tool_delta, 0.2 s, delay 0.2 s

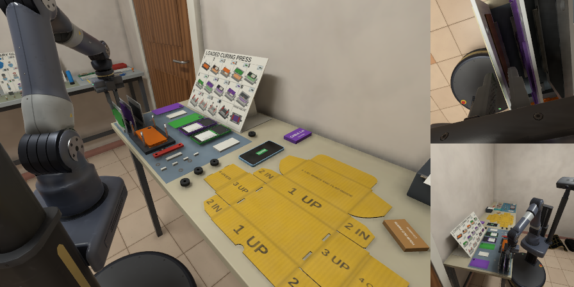R -463 334 938, 0 100 0, 80 0 59, 18. Base. Camera 445, -4 51 86, 100 7 0

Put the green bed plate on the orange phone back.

R500500499500500500484 B500500500
